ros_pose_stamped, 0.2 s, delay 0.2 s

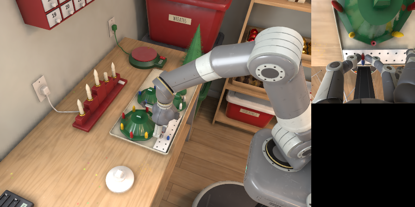R 526 14 56, 0 0 -100, -5 -100 0, 7, tips 0 -17 175, 30 120 161, 0 14 177, -30 116 165. Camera 322 626 896, 26 -65 -72, -92 -40 3
pose: {position: {x: 0.5262, y: 0.0140, z: 0.0558}, orientation: {x: -1.000, y: 0.025, z: 0.000, w: 0.002}}
gripper: {position: 0.0073}
thumb: {thumb_x: 0.0000, thumb_y: -0.0166, thumb_z: 0.1752}
index: {index_x: 0.0303, index_y: 0.1196, index_z: 0.1609}
middle: {middle_x: 0.0000, middle_y: 0.0139, middle_z: 0.1774}
ring: {ring_x: -0.0303, ring_y: 0.1157, ring_z: 0.1646}

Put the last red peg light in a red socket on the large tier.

pose: {position: {x: 0.5380, y: 0.0047, z: 0.0713}, orientation: {x: -1.000, y: 0.025, z: 0.000, w: 0.002}}
gripper: {position: 0.0000}
thumb: {thumb_x: 0.0000, thumb_y: -0.0096, thumb_z: 0.1727}
index: {index_x: 0.0303, index_y: 0.1070, index_z: 0.1693}
middle: {middle_x: 0.0000, middle_y: 0.0042, middle_z: 0.1733}
ring: {ring_x: -0.0303, ring_y: 0.1093, ring_z: 0.1692}
